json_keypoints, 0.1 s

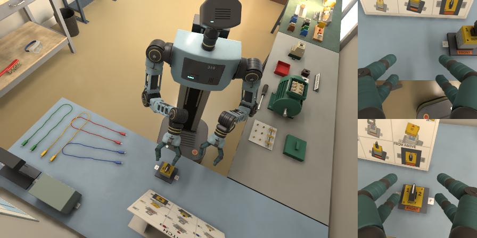R 516 -85 175, 72 -7 -69, -10 -99 0, 59, tips 19 -38 131, 19 38 131, -19 37 131, -19 -38 131. L 453 120 140, 65 -19 -74, -27 -96 0, 64, tips 19 40 131, 19 -40 131, -19 -40 131, -19 39 131. Base. Camera 869 -59 1119, -53 -1 -85, -17 98 10
{"right": {"points": [429.3, -76.2, 258.1, 519.7, -45.0, 175.5, 511.8, -124.1, 175.2], "thumb": [19.0, -38.0, 131.0], "index": [18.6, 37.7, 131.1], "middle": [-18.6, 37.4, 131.0], "ring": [-18.6, -37.9, 131.1]}, "left": {"points": [375.3, 142.1, 228.9, 441.4, 79.5, 140.3, 464.4, 160.1, 140.1], "thumb": [18.6, 40.2, 131.0], "index": [18.6, -39.9, 131.3], "middle": [-18.6, -39.7, 130.8], "ring": [-18.6, 39.3, 130.6]}, "base": [0.0, 0.0, 0.000]}

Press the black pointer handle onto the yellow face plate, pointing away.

{"right": {"points": [396.5, -112.1, 290.5, 475.8, -65.8, 203.5, 482.1, -145.3, 203.6], "thumb": [18.9, -38.2, 131.0], "index": [18.6, 37.7, 130.9], "middle": [-18.6, 37.7, 130.7], "ring": [-18.6, -38.4, 131.1]}, "left": {"points": [375.2, 141.9, 229.0, 441.3, 79.2, 140.3, 464.4, 160.3, 140.2], "thumb": [18.6, 40.4, 131.0], "index": [18.6, -40.4, 131.3], "middle": [-18.6, -39.3, 130.8]}}
